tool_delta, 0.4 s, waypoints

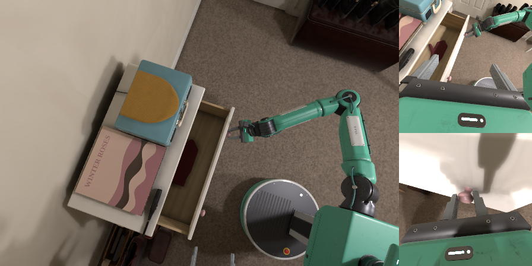R 167 1216 203, -76 64 -7, -10 -1 100, 32. L 51 823 -262, 16 58 80, 99 -5 -16, 110. Camera 2081, 1 99 17, 100 -1 0

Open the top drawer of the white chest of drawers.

R450464440501499501468 L500501500500500500500
